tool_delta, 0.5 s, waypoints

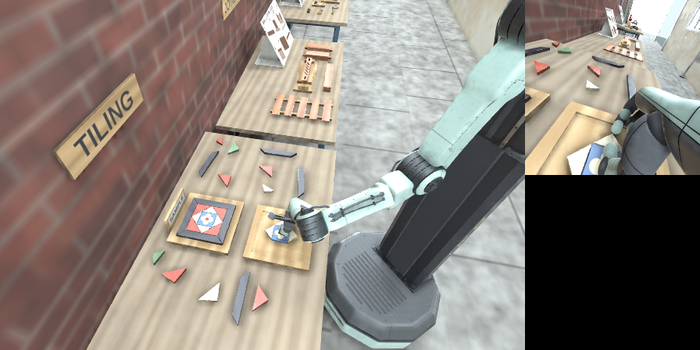R 76 872 576, -33 94 11, 32 1 95, 10, tips 23 35 129, 24 75 131, 8 53 76, -13 51 68. Base. Camera 894, 0 74 68, 100 0 0

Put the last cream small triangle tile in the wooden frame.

R500500500500500500506t500497500i499505500m500499506r500499505 B500500500
